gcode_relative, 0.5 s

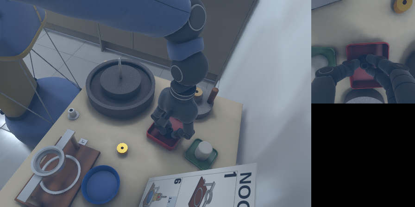R 774 -565 35, -1 0 -100, -76 64 1, 12, tips 0 -18 176, 15 16 178, -15 17 178. Camera 678 -870 577, 7 60 -80, 100 -2 8

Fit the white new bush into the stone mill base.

G91 G1 X-1.1 Y0.5 Z18.1 A0.0 B0.0 C0.0 S26.4
M100 (thumb) 0.0 -6.2 0.1
M100 (index) 0.0 7.0 0.2
M100 (middle) 0.0 7.0 0.3
